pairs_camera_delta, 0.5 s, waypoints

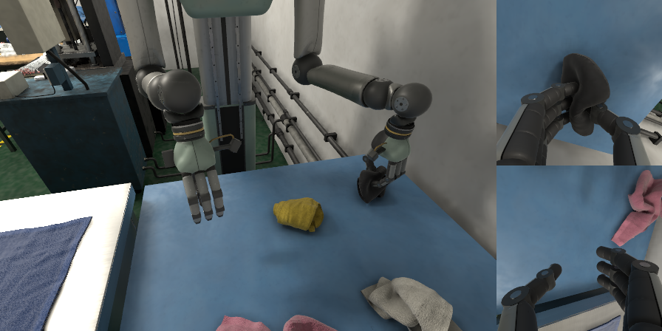R -90 85 535, 15 94 30, 31 25 -92, 50, tips 0 -35 145, 23 32 146, 0 33 147, -23 33 146. L 365 32 721, 0 76 65, -53 -55 64, 11, tips 0 14 145, 23 -10 146, 0 -15 147, -23 -11 146. Base. Camera 1378, -2 -78 -62

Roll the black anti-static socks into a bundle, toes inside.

R: position x=+0 y=+0 z=+0 rotation rx=+0.1 ry=+0.2 rz=-0.2 grip=+1 thumb thumb_x=+0 thumb_y=-1 thumb_z=+0 index index_x=+0 index_y=+1 index_z=+0 middle middle_x=+0 middle_y=+0 middle_z=+0 ring ring_x=+0 ring_y=+0 ring_z=+0 | L: position x=+15 y=+15 z=-20 rotation rx=+12.6 ry=-4.4 rz=+5.0 grip=-11 thumb thumb_x=+0 thumb_y=-7 thumb_z=-3 index index_x=+0 index_y=+1 index_z=-1 middle middle_x=+0 middle_y=+7 middle_z=-2 ring ring_x=+0 ring_y=+2 ring_z=-1 | base forward=+0 left=-1 turn_left=+0.0
